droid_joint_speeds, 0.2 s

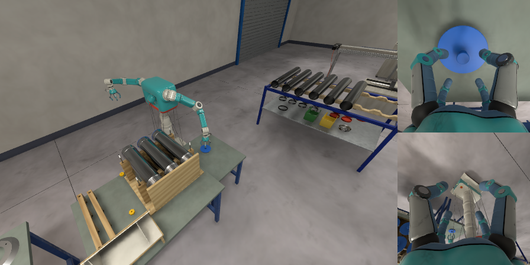R joints 46 77 -22 110 96 -111 -130, 390 -397 527, -3 5 -100, -99 13 4, 76, tips 0 -44 123, 44 0 123, 0 44 123, -44 0 123. L joints -51 30 28 73 65 -52 -107, -124 636 87, 2 1 -100, -71 70 0, 75, tips 0 44 123, 44 0 123, 0 -44 123, -44 0 123. Torso joints 479. Base. Camera 863 1670 1464, -50 -58 -64, -73 68 -4

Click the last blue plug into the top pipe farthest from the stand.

[0.00, 0.00, 0.00, 0.01, 0.00, 0.00, 0.00, 0.40, 0.000, 0.000, 0.000, 0.000, 0.000, 0.000, 0.000, 0.000, 0.000, 0.000, 0.000, 0.000, 0.01, 0.01, 0.00, -0.02, 0.01, 0.00, -0.02, 0.41, 0.000, 0.000, 0.000, 0.000, 0.000, 0.000, 0.000, 0.005, 0.004, 0.000, 0.000, 0.000, 0.000, 0.000, 0.000, 0.00]
